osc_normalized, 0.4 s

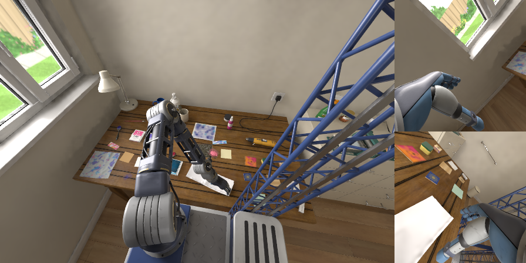R -3 -409 89, -2 0 -100, -97 23 2, 81, tips 13 -11 103, 17 89 104, 4 90 105, -10 90 102. L 623 -99 596, 0 0 -100, -100 0 0, 81, tips 13 10 103, 18 -89 104, 3 -89 105, -11 -90 102. Camera 75 -77 964, 11 -63 -77, -99 -17 0

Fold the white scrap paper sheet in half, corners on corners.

[-0.001, 0.023, 0.178, 0.000, 0.000, 0.000, -1.00, 0.000, 0.000, 0.000, 0.000, 0.000, 0.000, 0.000, 0.000, 0.000, 0.000, 0.000, 0.000, 0.000, 0.000, 0.000, 0.000, 0.000, 0.000, -1.00, 0.000, 0.000, 0.000, 0.000, 0.000, 0.000, 0.000, 0.000, 0.000, 0.000, 0.000, 0.000]
